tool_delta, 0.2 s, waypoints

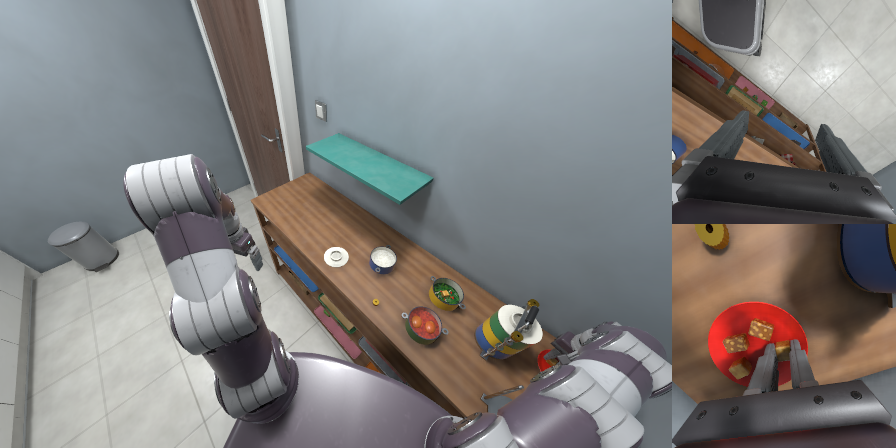R 712 836 194, 0 100 1, -48 -1 88, 20. L -292 594 416, 0 100 0, -95 0 31, 94. Base. Camera 862, 0 71 70, 100 0 0

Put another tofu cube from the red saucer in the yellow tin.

R501500500500500500498 L500500500500500500500 B500500500
